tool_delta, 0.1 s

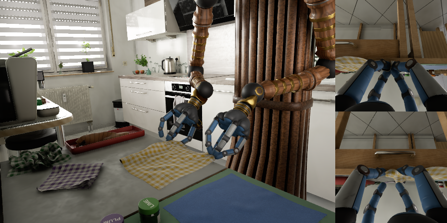R -11 324 923, -61 64 -46, 6 -54 -84, 47, tips 0 -33 178, 33 0 179, 0 34 179, -35 0 179. L 146 322 742, -61 65 -45, 79 54 -29, 5, tips 0 12 176, 12 0 176, -1 -12 175, -9 0 173. Base. Camera 1100, -1 22 98, 100 5 0

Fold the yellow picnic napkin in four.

R500500498500500500476t500511496i483500493m500483493r517500493 L500500500500500500495t500493496i488500493m501510494r506500496 B500500500
